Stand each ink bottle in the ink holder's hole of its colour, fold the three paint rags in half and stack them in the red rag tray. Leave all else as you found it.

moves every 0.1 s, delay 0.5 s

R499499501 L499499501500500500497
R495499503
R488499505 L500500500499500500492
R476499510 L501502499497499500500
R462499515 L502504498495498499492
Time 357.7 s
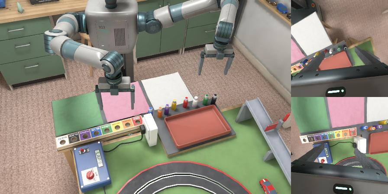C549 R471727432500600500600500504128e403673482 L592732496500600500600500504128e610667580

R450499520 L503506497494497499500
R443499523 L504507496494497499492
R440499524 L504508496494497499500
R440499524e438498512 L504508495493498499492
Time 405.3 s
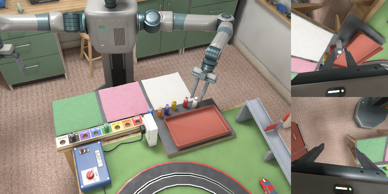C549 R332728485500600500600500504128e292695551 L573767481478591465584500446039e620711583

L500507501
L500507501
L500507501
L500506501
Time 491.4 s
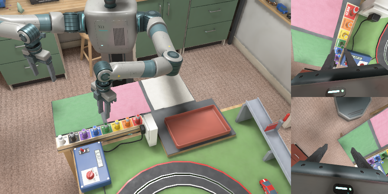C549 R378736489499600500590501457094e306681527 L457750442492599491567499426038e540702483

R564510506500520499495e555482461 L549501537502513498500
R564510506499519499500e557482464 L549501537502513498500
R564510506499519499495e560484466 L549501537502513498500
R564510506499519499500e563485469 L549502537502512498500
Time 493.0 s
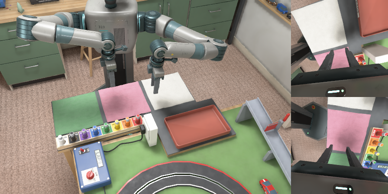C549 R463750496499600501524501403052e384659489 L520752489497600499517499401051e599708522

R505500501
L500499502
hold
hold
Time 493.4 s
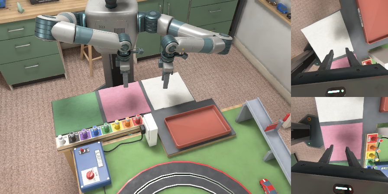C549 R479752497499600500507500400052e399659488 L532753498499600500506500400051e606708534

hold
hold
R498499501 L497499500
hold
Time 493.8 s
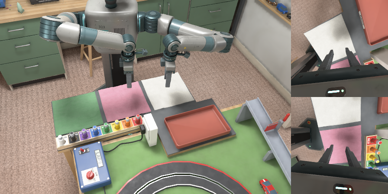C549 R481753497500600500504500400052e401660488 L534753500500600500504500400051e607708535

R498499501
hold
hold
B500500501
B501500510
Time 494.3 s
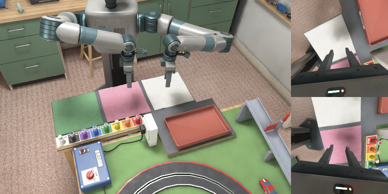C549 R481753497500600500505500400052e401660488 L534753500500600500505500400051e607708535

B504500526
B507500544
B509500558
B509501565
B509501566
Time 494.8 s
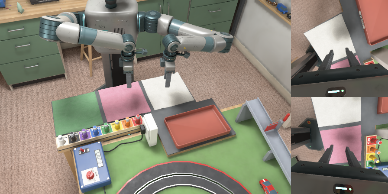C549 R481753498500600500505500400052e401659488 L534753500500600500505500400051e607708536

B508501560
B507500548
B504500531
R498499500500501500500
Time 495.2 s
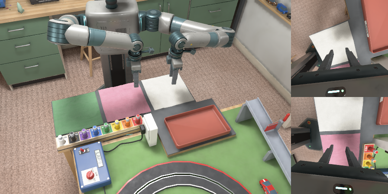C549 R495753499500600500518500402052e419660478 L547753508500600501518501402051e616709556

R498499500
hold
hold
hold
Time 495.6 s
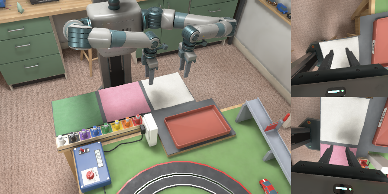C549 R511753504500600500533500406052e437659472 L561753521500600500533500406051e621708577

R499506500 L499506500
R498514500 L498514500
R497526500 L498525500
R498534500 L499533499
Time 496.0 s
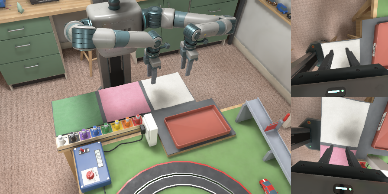C549 R512753505500600500533500406052e438659472 L561753522500600500534500406051e621708577

R498540500 L499539499500501500500
R498541500 L499541499
R497540500 L499539499
R497536500e509519495 L498536500
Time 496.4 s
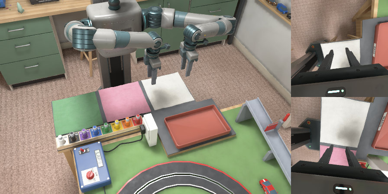C549 R512755505499600500533500406052e439661471 L561756522500600500534500406051e621710578

R497531500 L499530500
R498525500 L498524500
R498518500 L499517500
R499511500 L499511500
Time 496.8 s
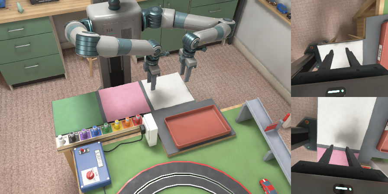C549 R512768504499600500533501406052e442669469 L561768522500600501533501406051e621717579

hold
R499502500
hold
hold
